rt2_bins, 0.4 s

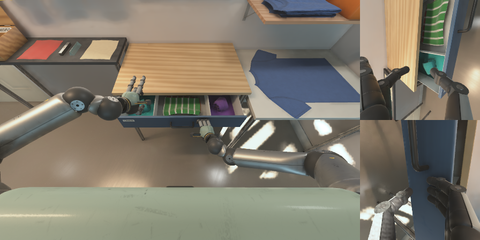R 542 -131 720, 79 14 -60, 60 2 80, 30, tips 0 -25 145, 23 23 146, 0 23 146, -23 23 147. L 556 185 948, 73 -18 -67, -68 0 -74, 44, tips 0 31 145, 23 -102 129, 0 -30 146, -23 -103 129. Base. Head 0 57. Camera 123 0 1450, 54 0 -84, 0 -100 0

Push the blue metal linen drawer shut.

0 158 128 128 129 126 127 194 128 128 128 128 128 128 128 128 128 128 128 128 128 128 128 128 128 128 165 128 128 128 128 128 128 128 128 128 128 128 128 128 128 128 128 128
